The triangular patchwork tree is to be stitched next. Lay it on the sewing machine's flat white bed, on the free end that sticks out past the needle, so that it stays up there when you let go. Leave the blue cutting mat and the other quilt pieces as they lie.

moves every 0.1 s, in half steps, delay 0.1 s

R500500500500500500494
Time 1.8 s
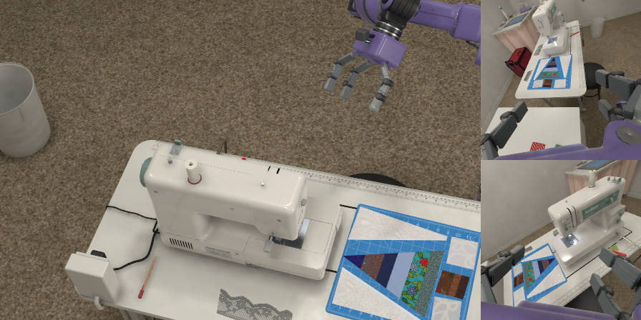C554 R530842533452557433448542574128e550862636 L655854488420560499508512599128e774864482

R502508490503500497500
R502520471508500495480
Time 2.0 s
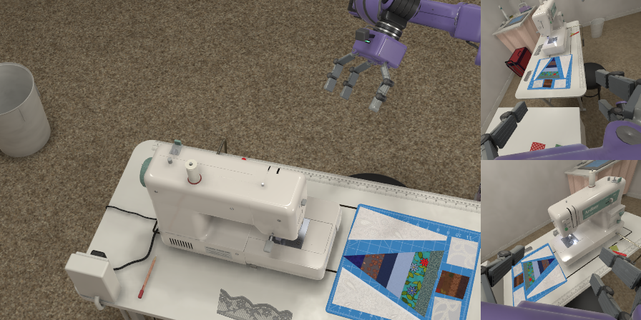C554 R531842532452557433448542574128e550862636 L655854488420560499508512599128e774864482

R505534448514500490500
R508550428518500486466
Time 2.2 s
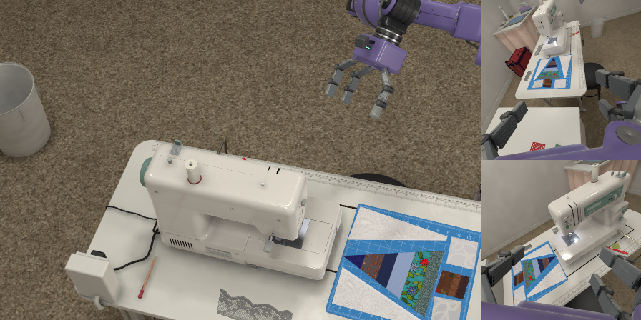C554 R531845528454561436449541576128e548860635 L655854488420560499508512599128e774864482

R510560418523500483500
R510566416523500483468
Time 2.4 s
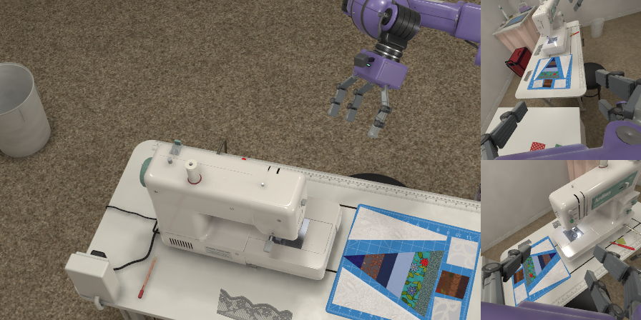C554 R532851520458569441451538579102e545854629 L655854488420560499508512599128e774864482

R510570416523500483500
R510572418524500481481
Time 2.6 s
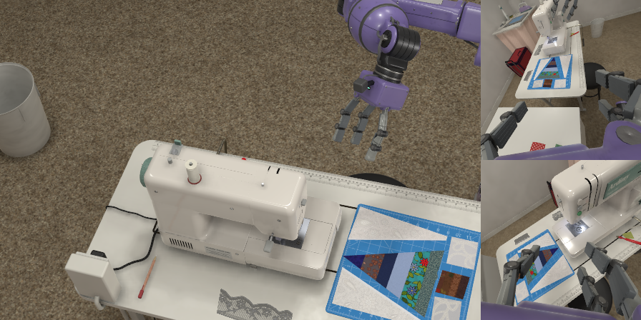C554 R533858511462576448454533582080e541846621 L655854488420560499508512599128e774864482

R511576421524500481500
R509580424523500483479
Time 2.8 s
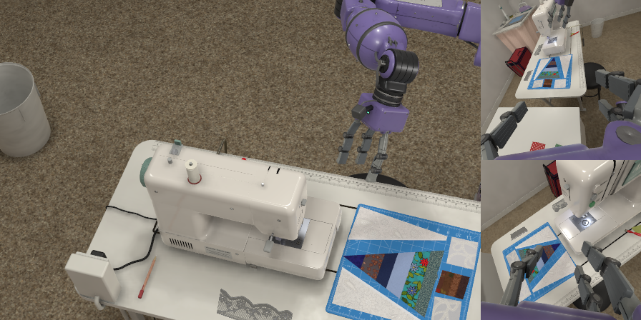C554 R534866502468584456456529585066e539839611 L655854488420560499508512599128e774864482

R508582428523500483500
R509584431524500481482
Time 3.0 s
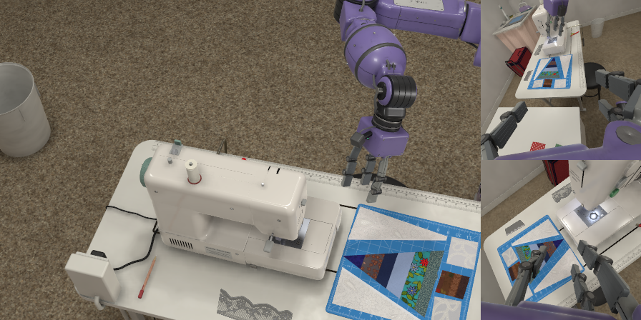C554 R535875493474589464458523588052e538832601 L655854488420560499508512599128e774864482

R510586435524500481500
R508590439523500483500
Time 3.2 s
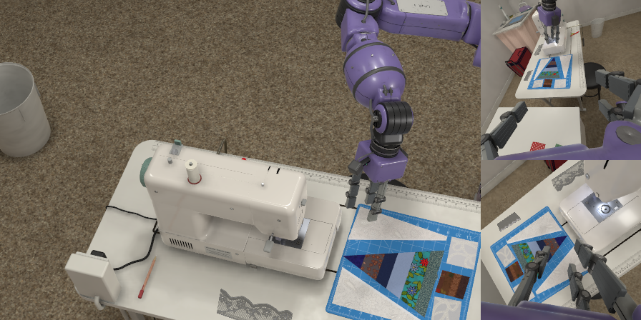C554 R535882488479593471459519589044e538826590 L655854488420560499508512599128e774864482

R507592443523500483500e525478383
R507594447522500481500
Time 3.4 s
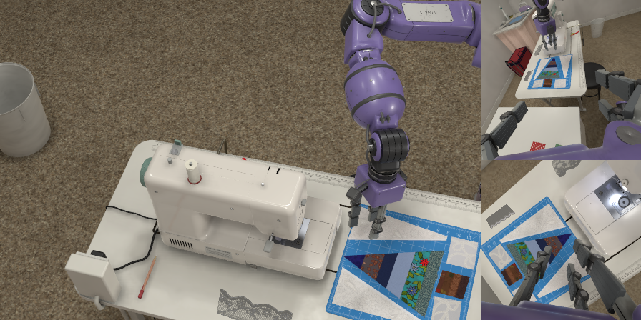C554 R536892481485597480460513591039e541821577 L655854488420560499508512599128e774864482

R508588456519500484500
R505572465516500487500
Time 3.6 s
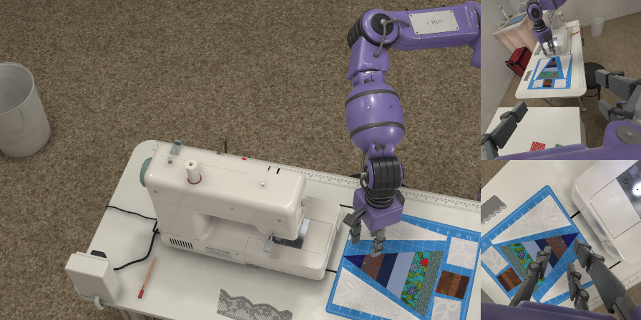C554 R537903476492599489461507592039e544820564 L655854488420560499508512599128e774864482

R503554475512500490500
R501538485507500494500
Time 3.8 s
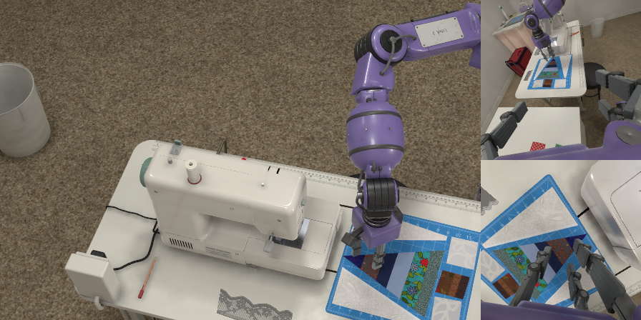C554 R538912471498600498462502592039e547822553 L655854488420560499508512599128e774864482

R503522493503500497500
hold
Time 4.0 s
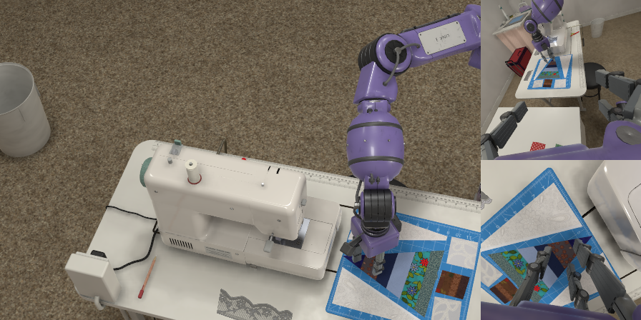C554 R538916470500600500462500592039e549824548 L655854488420560499508512599128e774864482

hold
hold
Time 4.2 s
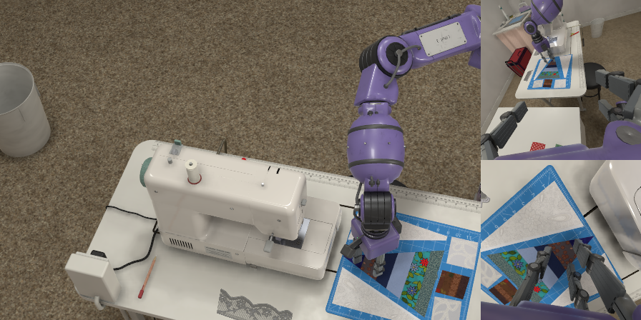C554 R538916469500600500462500592039e549825547 L655854488420560499508512599128e774864482

hold
R498502499
R497506501
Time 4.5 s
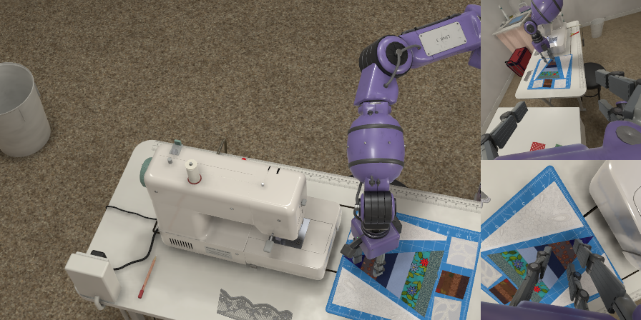C554 R538916469500600500462500592039e549825547 L655854488420560499508512599128e774864482

R497510503
R499512504
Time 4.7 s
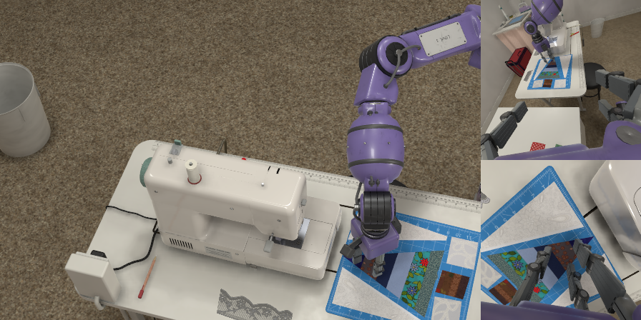C554 R538917469500600500462500592039e549825547 L655854488420560499508512599128e774864482

R499512502
R499512502
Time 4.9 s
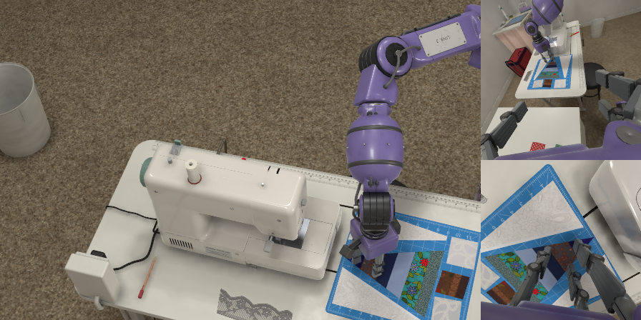C554 R538918470500600500462500592039e549825547 L655854488420560499508512599128e774864482

R500512500
R500512500
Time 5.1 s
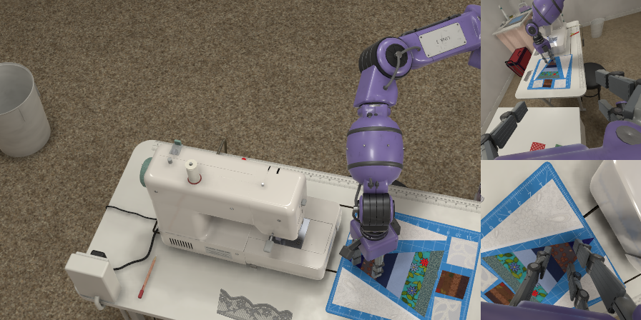C554 R538919470500600500462500592039e549826547 L655854488420560499508512599128e774864482

R500510500
R500510500
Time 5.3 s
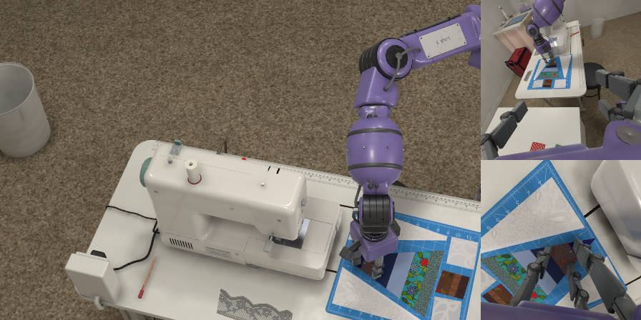C554 R538921470500600500462500592039e549826547 L655854488420560499508512599128e774864482

R500500500
hold
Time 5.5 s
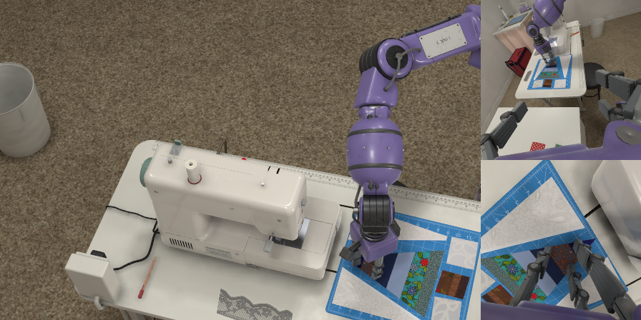C554 R538921470500600500462500592039e549826547 L655854488420560499508512599128e774864482

hold
hold
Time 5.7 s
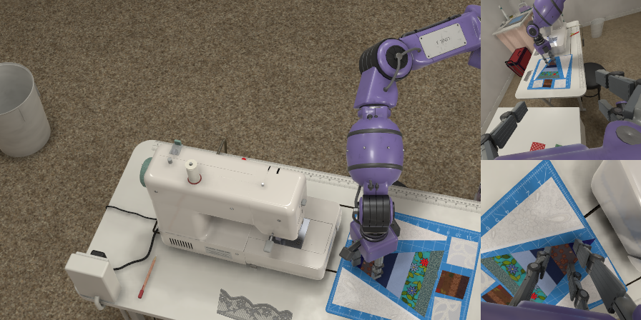C554 R537921470500600500462500592039e549826547 L655854488420560499508512599128e774864482

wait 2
R500502500500500500490
R500502500499500502490
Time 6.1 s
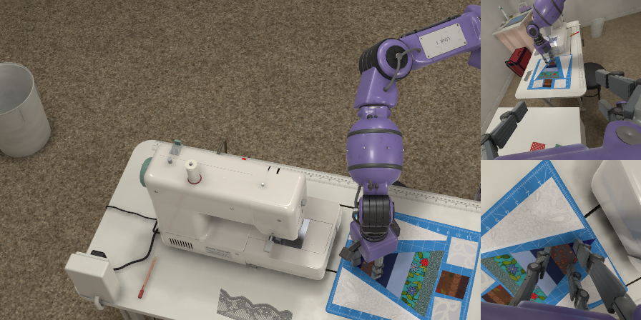C554 R538921470500600500462500592039e549826547 L655854488420560499508512599128e774864482

R500504500500500500490
R500504500500500500490
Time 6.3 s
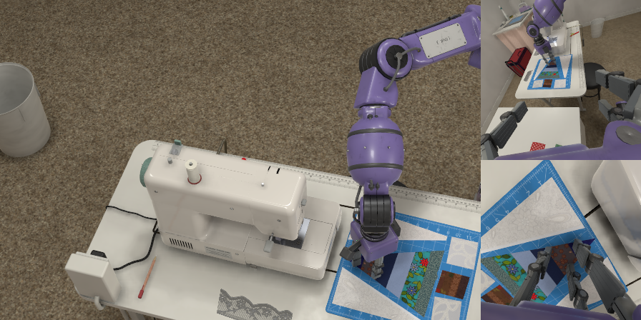C554 R538921470500600500461500592032e549826547 L655854488420560499508512599128e774864482

R500506500500500500490
R500506500500500500490
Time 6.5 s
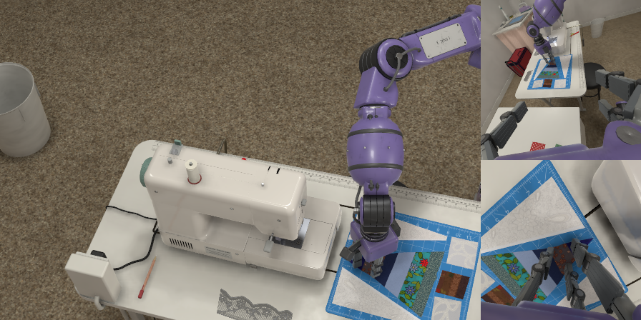C554 R538921470500600500461500592029e549826547 L655854488420560499508512599128e774864482

R500506500500500500490
hold
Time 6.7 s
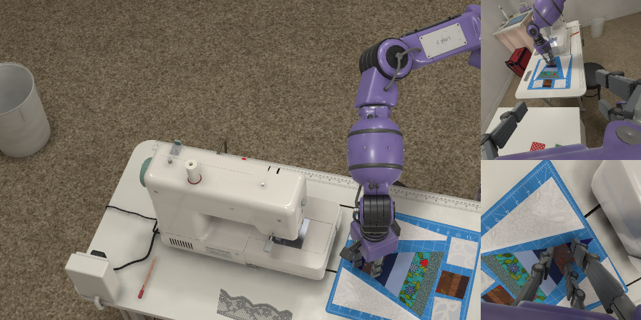C554 R538921470500600500462500592028e549826547 L655854488420560499508512599128e774864482

R500506500500500500490
R500506500500500500490
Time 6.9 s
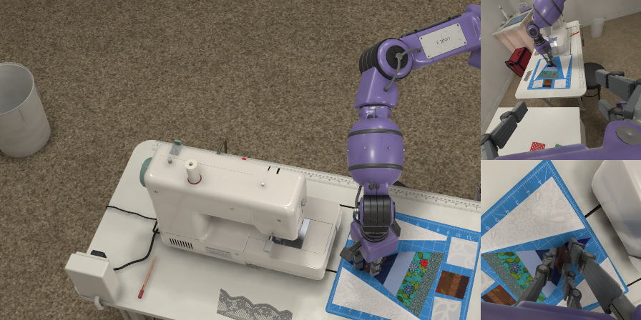C554 R538921470500600500461500592019e549826547 L655854488420560499508512599128e774864482

R500504500500500500490
R500504500500500500490
hold
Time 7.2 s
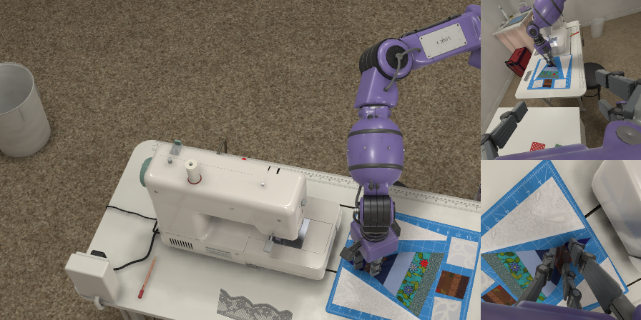C554 R538921470500600500461500592019e549826547 L655854488420560499508512599128e774864482

R499504502500500500493
hold
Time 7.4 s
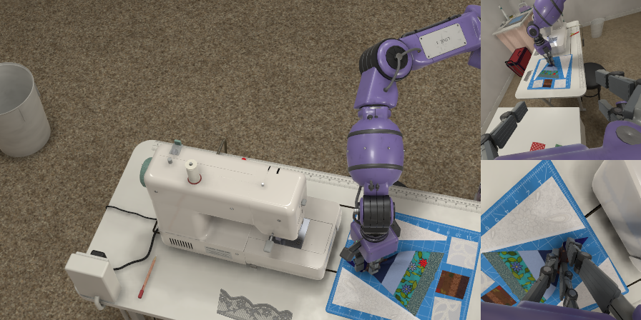C554 R538921470500600500461500592009e549826547 L655854488420560499508512599128e774864482

hold
R498502499500500500495
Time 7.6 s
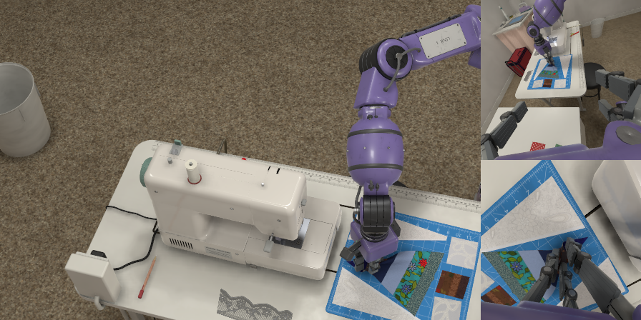C554 R538921470500600500461500592005e549826547 L655854488420560499508512599128e774864482

hold
hold
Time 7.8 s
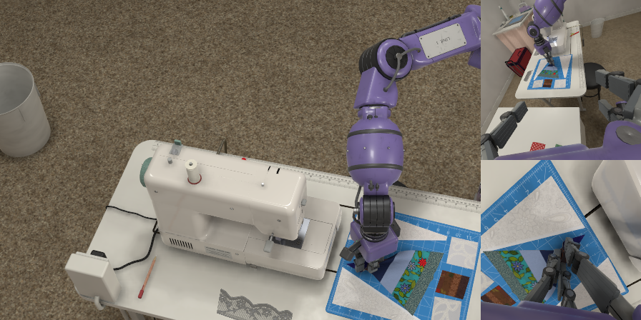C554 R538921470500600500461500592003e549826547 L655854488420560499508512599128e774864482

R505480498496498505500
R508458497493496512500
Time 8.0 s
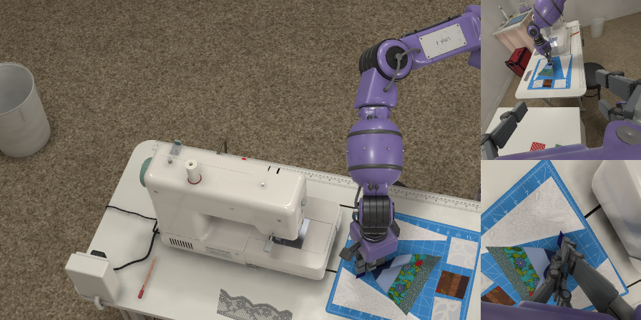C554 R537922470500600500461500592000e549827547 L655854488420560499508512599128e774864482

R510440497488494521500
R510434497486490527500
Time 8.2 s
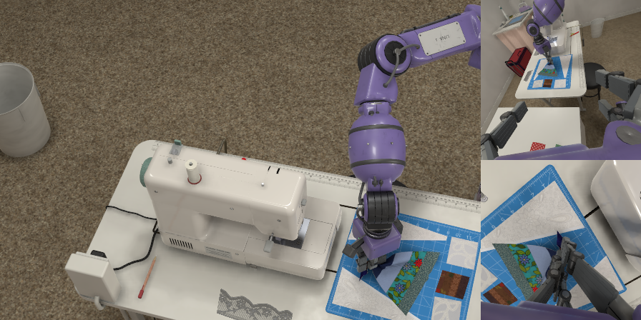C554 R538917470495600497460501592000e549824549 L655854488420560499508512599128e774864482

R508432497482488530500
R508432497482488530500
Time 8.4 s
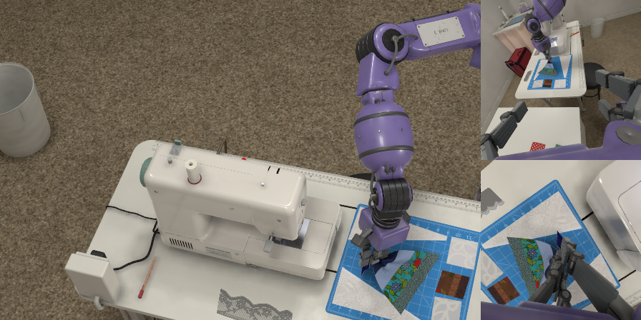C554 R539910469486599491457502590000e548820554 L655854488420560499508512599128e774864482

R505434498482490530500
R503432499484490530500
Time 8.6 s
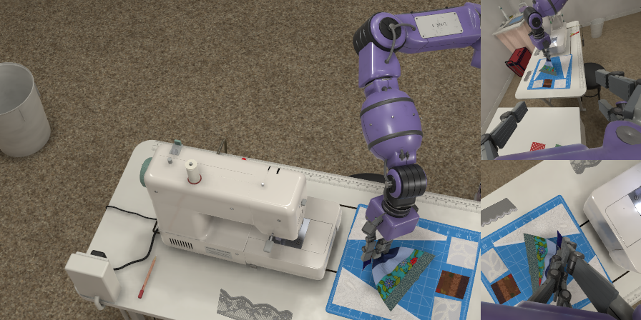C554 R540903469475595483452503588000e546817559 L655854488420560499508512599128e774864482

R500432500484490530500
R499432502482490530500
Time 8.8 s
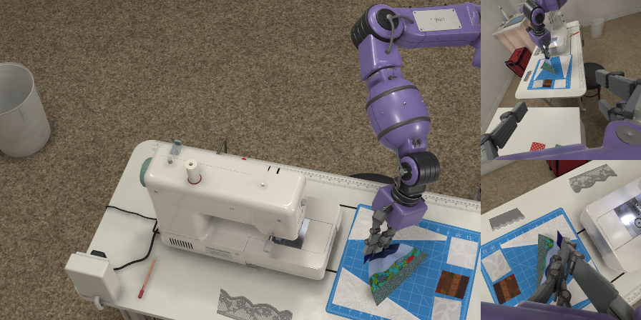C554 R541895469465590476448503586000e546815563 L655854488420560499508512599128e774864482

R495432502482490530500
R490434503485490529500
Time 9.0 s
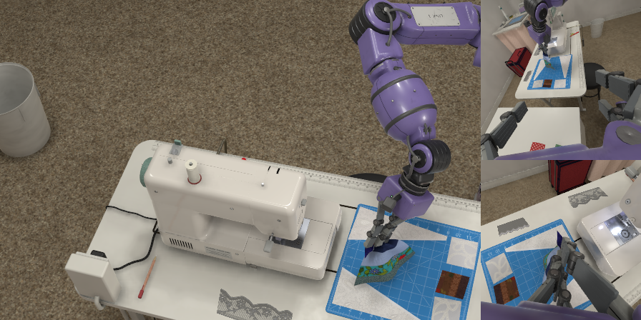C554 R540887469456584468445503583000e545815567 L655854488420560499508512599128e774864482

R488446504489492524500
R490460505492494516500
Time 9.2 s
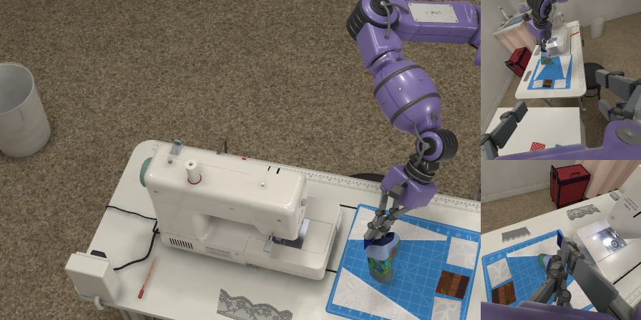C554 R540880469449576461441502581000e544815571 L655854488420560499508512599128e774864482

R493480502
R498494499499500502500
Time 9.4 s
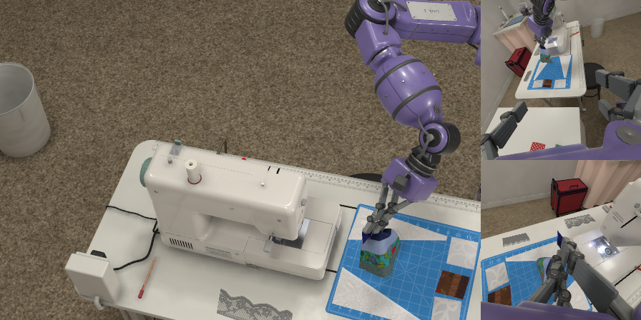C554 R538875470445571457439501579000e543816574 L655854488420560499508512599128e774864482

hold
hold
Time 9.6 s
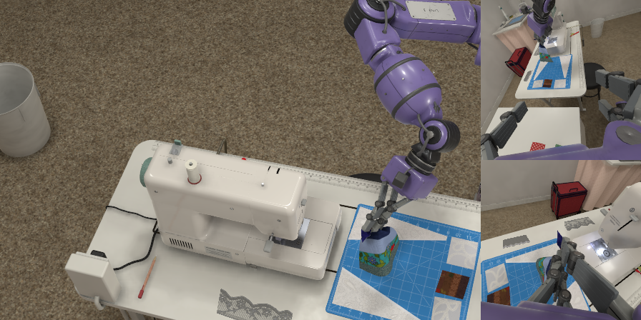C554 R538874470444571457439500579000e543816574 L655854488420560499508512599128e774864482

hold
R499500502
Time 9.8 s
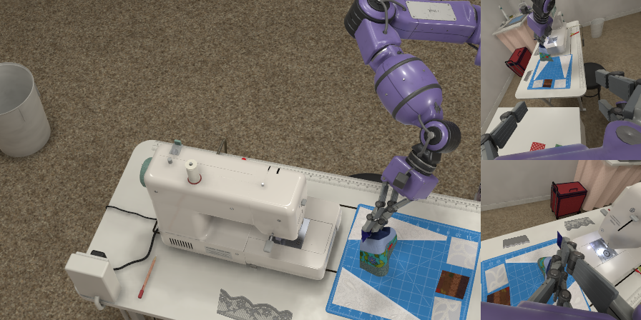C554 R538874470444571457439500579000e543816574 L655854488420560499508512599128e774864482

hold
R500500500
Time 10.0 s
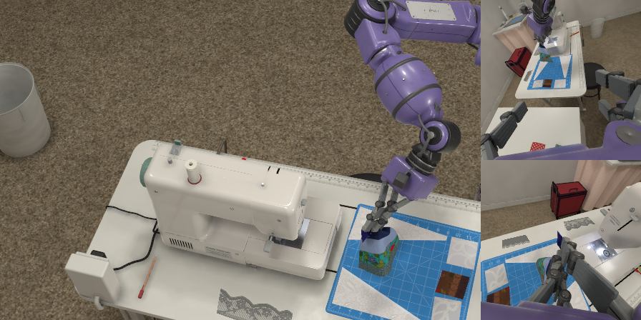C554 R538874470444571457439500579000e543816574 L655854488420560499508512599128e774864482

hold
hold
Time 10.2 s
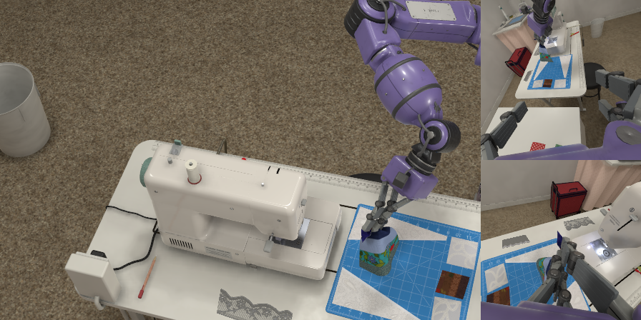C554 R538874470444571457439500579000e543816574 L655854488420560499508512599128e774864482

hold
hold
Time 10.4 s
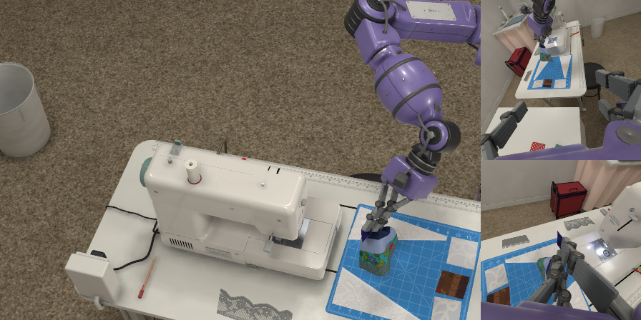C554 R538874470444571457439500579000e543816574 L655854488420560499508512599128e774864482

hold
hold
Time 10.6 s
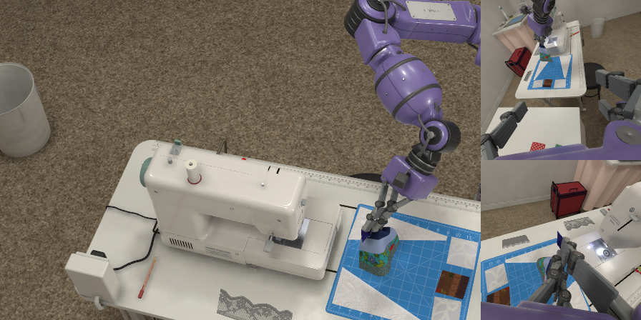C554 R538874470444571457439500579000e543816574 L655854488420560499508512599128e774864482

hold
hold
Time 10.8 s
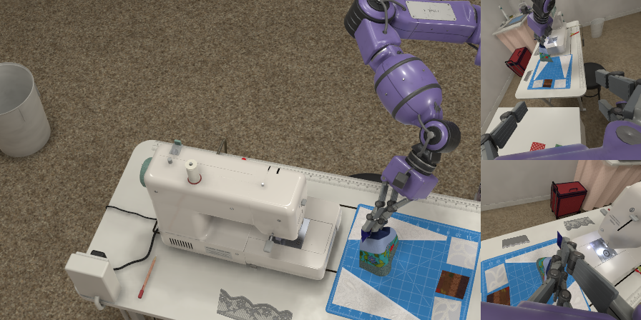C554 R538874470444571457439500579000e543816574 L655854488420560499508512599128e774864482

hold
R485502511499500502500
R469506525
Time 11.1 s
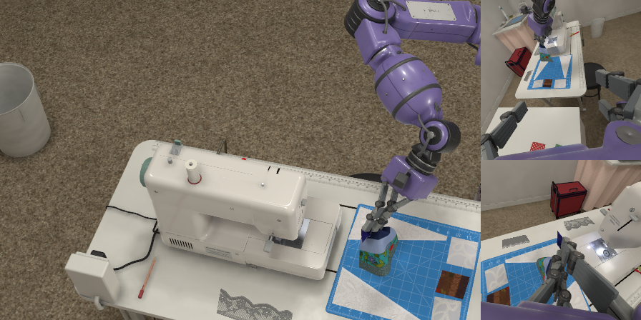C554 R538874470444571457439500579000e543816574 L655854488420560499508512599128e774864482

R455512539499500502500
R447520548497500503500
